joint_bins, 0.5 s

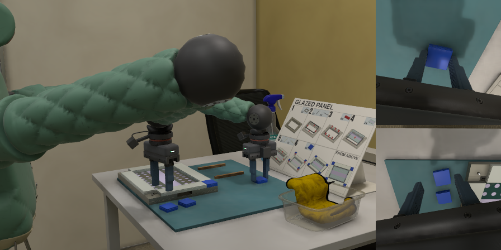R joints 113 41 -112 135 -83 74 69, 523 -88 94, 0 0 -100, -36 93 0, 56. L joints 96 24 -105 79 97 -79 -28, 906 49 29, 0 0 -100, 99 13 0, 39. Torso joints 490. Camera 233 -1225 476, 31 94 -18, 95 -32 -3

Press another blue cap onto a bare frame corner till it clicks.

128 128 128 128 128 128 128 129 136 133 129 136 133 123 130 68 128
